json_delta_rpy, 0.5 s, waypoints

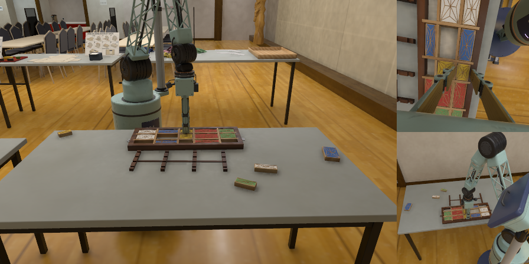R 490 -46 53, 1 0 -100, -72 70 -1, 52. Base. Camera 1429 -899 585, -65 64 -41, 71 71 0

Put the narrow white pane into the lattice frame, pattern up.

{"arm": {"position": {"x": 191.0, "y": -2.1, "z": 18.3}, "rotation": {"roll": 0.2, "pitch": 0.3, "yaw": -4.2}, "grip": 0.26}}
